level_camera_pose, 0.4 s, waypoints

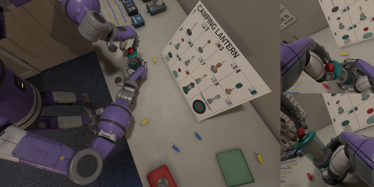R -84 627 384, -35 38 86, 92 0 38, 49, tips 16 15 124, 24 79 125, 7 79 125, -10 43 56. L -85 520 390, 0 100 -1, -73 -1 -68, 31, tips 15 -24 124, 24 -70 126, 7 -70 126, -10 -40 66. Base. Camera 681, -7 94 32, 100 8 0
R479657346465538586592500538049t500500500i500500500m500500500r500500500 L479630348500600499427499432031t500500500i500500500m500500500r500500500 B500500500

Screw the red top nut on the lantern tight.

R479657346464538585592501538034t501529493i498487498m499486497 L479630347500600500515500401027t500497500i500504500m500504500
